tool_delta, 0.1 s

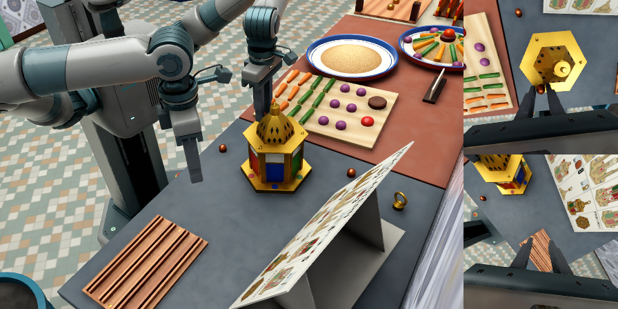R -122 553 577, 0 100 0, 23 0 -97, 42. L 36 643 868, -1 100 0, -54 0 -84, 27. Base. Camera 794, -5 67 74, 100 8 0

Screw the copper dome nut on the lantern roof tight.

R500500500500500500500 L500500500500500515488 B500500500
